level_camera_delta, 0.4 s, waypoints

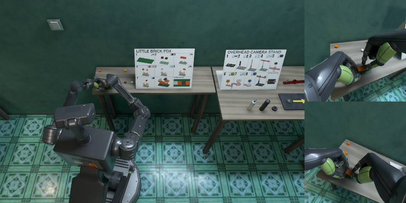R -332 1287 988, -30 95 0, 1 0 100, 0, tips 15 38 125, 16 56 126, 7 43 74, -10 41 66, -22 39 60. L -366 1314 988, 66 75 -2, -5 1 -100, 7, tips 17 -32 124, 15 -63 125, 6 -43 68, -10 -41 61, -22 -40 55. Base. Camera 2108, 0 84 55, 100 0 0

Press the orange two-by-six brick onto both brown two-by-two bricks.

R500508499500500500500t501520492i503478492m500500497r500500497l501500497 L500503500500500500503t498502500i500499500m500500503r500500503l501501502 B500500500
